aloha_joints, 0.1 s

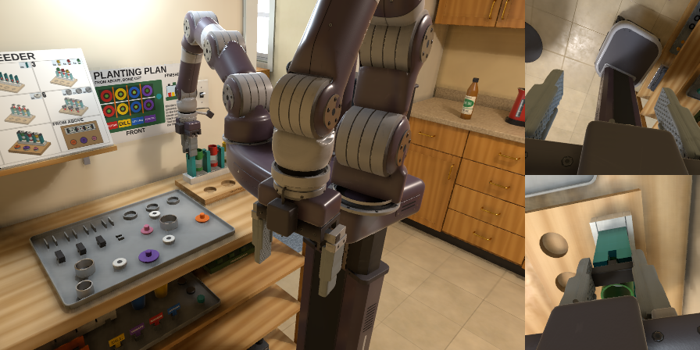R joints 95 55 7 88 0 30 -102, 20 -640 1032, 0 0 -100, 12 -99 0, 39. L joints 17 -11 26 129 0 36 0, 278 255 1214, 0 0 -100, 29 -96 0, 94. Torso joints 913. Base. Camera 551 548 1538, -54 -73 -42, -81 58 3
[0.297, -0.197, 0.456, 2.257, -0.003, 0.630, 0.002, 1.00, 1.659, 0.952, 0.128, 1.531, 0.001, 0.531, -1.778, 0.41, 0.913, 0.000, 0.000, 0.000]

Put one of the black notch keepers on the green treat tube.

[0.302, -0.195, 0.456, 2.256, -0.002, 0.629, -0.004, 1.00, 1.658, 0.912, 0.121, 1.550, 0.001, 0.563, -1.777, 0.00, 0.913, 0.000, 0.000, 0.000]
